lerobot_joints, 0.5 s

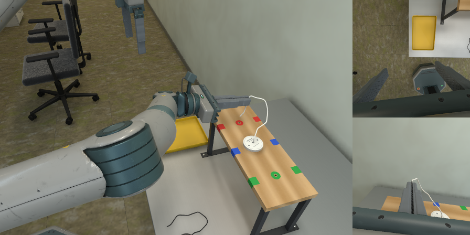R joints 106 16 -123 87 18 -69 115, 907 -114 312, 98 -16 -16, -16 -99 1, 2. L joints 125 28 -109 73 -60 98 -138, 668 216 417, 0 0 -100, 0 -100 0, 128. Torso joints 682. Camera 450 -596 807, 31 68 -67, 91 -42 -1
{"right_j1.pos": 106.2, "right_j2.pos": 15.8, "right_j3.pos": -123.3, "right_j4.pos": 86.8, "right_j5.pos": 18.5, "right_j6.pos": -69.1, "right_j7.pos": 115.0, "right_grip.pos": 1, "left_j1.pos": 125.4, "left_j2.pos": 28.2, "left_j3.pos": -109.2, "left_j4.pos": 73.1, "left_j5.pos": -60.4, "left_j6.pos": 97.9, "left_j7.pos": -138.2, "left_grip.pos": 100, "t1.pos": 682.2}

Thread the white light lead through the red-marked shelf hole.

{"right_j1.pos": 103.3, "right_j2.pos": 15.1, "right_j3.pos": -125.0, "right_j4.pos": 87.7, "right_j5.pos": 9.3, "right_j6.pos": -74.7, "right_j7.pos": 119.3, "right_grip.pos": 0, "left_j1.pos": 125.4, "left_j2.pos": 28.1, "left_j3.pos": -109.2, "left_j4.pos": 73.0, "left_j5.pos": -60.4, "left_j6.pos": 97.9, "left_j7.pos": -138.2, "left_grip.pos": 100, "t1.pos": 682.2}
